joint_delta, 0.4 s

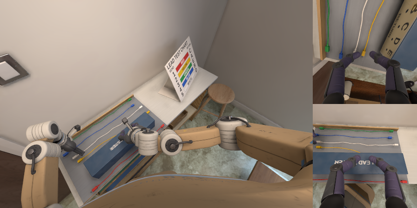R joints 37 6 -90 94 9 -64 146, 372 76 166, 60 39 -70, 55 -84 0, 20, tips 0 -19 146, 0 18 147. L joints 4 0 11 98 -4 -102 47, 339 328 94, 0 -1 -100, -59 -80 0, 22, tips 0 19 146, 0 -19 147. Torso joints 657. Base. Camera 86 -13 738, 58 -12 -81, -20 -98 0

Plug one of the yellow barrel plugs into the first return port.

R500500501499499501500501t500500499i500500500 L471495562481425550323501t500500500i500499500 B500500500
